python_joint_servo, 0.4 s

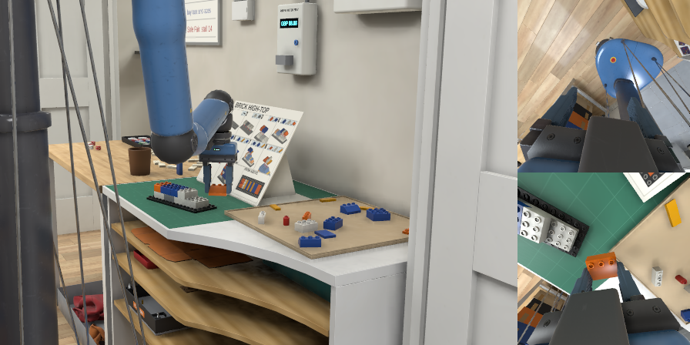R joints -12 7 99 0 -107 -9, 466 -136 76, -1 0 -100, 35 -94 0, 46. L joints 10 -48 143 0 -100 -10, 134 225 100, -9 -1 -100, 0 -100 1, 94. Torso joints 697. Base. Camera -1000 -957 451, 88 42 -19, 43 -90 1
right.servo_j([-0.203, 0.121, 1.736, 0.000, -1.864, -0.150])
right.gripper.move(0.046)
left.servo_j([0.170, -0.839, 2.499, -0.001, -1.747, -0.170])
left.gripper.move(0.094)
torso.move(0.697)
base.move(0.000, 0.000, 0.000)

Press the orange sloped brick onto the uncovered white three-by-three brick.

right.servo_j([-0.315, 0.219, 1.607, -0.002, -1.825, -0.655])
right.gripper.move(0.037)
